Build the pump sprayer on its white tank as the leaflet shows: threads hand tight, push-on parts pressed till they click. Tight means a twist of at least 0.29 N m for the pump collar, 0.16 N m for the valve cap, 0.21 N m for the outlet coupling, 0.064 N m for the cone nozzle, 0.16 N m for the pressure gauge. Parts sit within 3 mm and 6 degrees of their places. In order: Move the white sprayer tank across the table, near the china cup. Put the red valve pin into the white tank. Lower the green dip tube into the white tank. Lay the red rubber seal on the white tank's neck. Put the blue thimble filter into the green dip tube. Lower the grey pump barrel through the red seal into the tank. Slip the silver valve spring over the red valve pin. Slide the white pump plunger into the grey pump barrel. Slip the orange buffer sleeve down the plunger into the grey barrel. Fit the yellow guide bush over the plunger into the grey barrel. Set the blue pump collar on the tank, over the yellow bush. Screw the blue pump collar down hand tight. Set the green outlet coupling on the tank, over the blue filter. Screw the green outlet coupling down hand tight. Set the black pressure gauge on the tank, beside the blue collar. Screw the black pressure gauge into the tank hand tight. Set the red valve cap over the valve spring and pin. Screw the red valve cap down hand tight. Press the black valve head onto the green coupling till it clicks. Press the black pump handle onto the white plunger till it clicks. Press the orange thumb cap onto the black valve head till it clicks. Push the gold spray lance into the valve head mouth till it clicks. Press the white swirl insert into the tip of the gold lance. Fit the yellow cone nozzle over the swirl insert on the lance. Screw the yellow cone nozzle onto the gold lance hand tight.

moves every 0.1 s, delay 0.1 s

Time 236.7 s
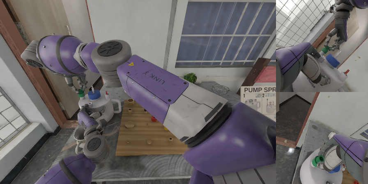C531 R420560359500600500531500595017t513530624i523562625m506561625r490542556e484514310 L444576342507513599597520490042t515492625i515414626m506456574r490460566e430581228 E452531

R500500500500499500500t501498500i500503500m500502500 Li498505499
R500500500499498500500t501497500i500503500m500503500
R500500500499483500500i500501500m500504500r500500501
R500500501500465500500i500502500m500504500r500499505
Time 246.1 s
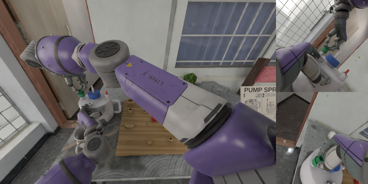C531 R420560359500600500533500595017t512529624i524562625m506561624r490543556e483514309 L444576342507513599597520490042t515492625i515414626m506456574r490460566e430581228 E452531

R499500500500498500500t501498500i500503500m500503500
R500500500500487500500t501497500i500503500m500503500e517490512
R500500501499473500500i500503500
R501500501499460500500m500502500r500499502
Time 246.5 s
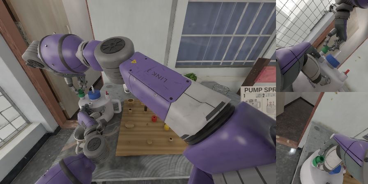C531 R420560359500600500519500598023t513527624i524565625m506565624r490543556e486512311 L444575342507513599597520490042t515492625i515415626m506456574r490460566e430581228 E452531

R500500500499452500500t501499500i500502500m500502501r500499505e547493528 L501503500
R500500500499449500500m500502501r500498506
R500500500499448501500m500502501r500498506e539507521
R500501501499450501500t501500500r500499505
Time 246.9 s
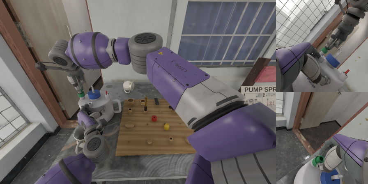C531 R420560358501600500441501581027t514526624i524568625m506567625r490541562e508510325 L444575341507513599597520490042t515492625i515415626m506456574r490460566e430581228 E452531

R500500501500452501500 Li499506499
R500500501500455501500
R500500502499456501500
R500501501499458500500
